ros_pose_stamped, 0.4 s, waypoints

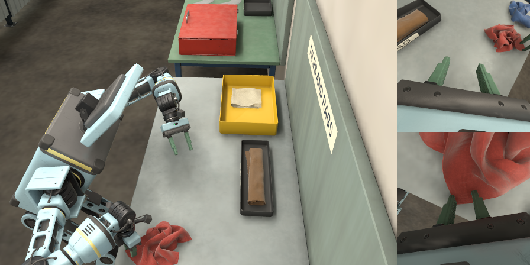R 348 -365 14, 0 -1 -100, 72 -69 1, 32. L 506 9 176, 38 -66 -65, -87 -50 1, 54. Base. Camera 704 -1144 1276, -9 75 -65, 100 9 -3
right_pose: {position: {x: 0.3481, y: -0.3651, z: 0.0137}, orientation: {x: 0.920, y: 0.391, z: -0.002, w: 0.004}}
right_gripper: {position: 0.0319}
left_pose: {position: {x: 0.5056, y: 0.0092, z: 0.1765}, orientation: {x: 0.787, y: -0.452, z: 0.362, w: 0.213}}
left_gripper: {position: 0.0539}
base: {forward: 0.0000, left: 0.0000, turn_left: 0.000}

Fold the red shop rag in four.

right_pose: {position: {x: 0.3518, y: -0.3699, z: 0.0116}, orientation: {x: 0.920, y: 0.391, z: -0.002, w: 0.004}}
right_gripper: {position: 0.0125}
left_pose: {position: {x: 0.5060, y: 0.0090, z: 0.1763}, orientation: {x: 0.787, y: -0.452, z: 0.362, w: 0.213}}
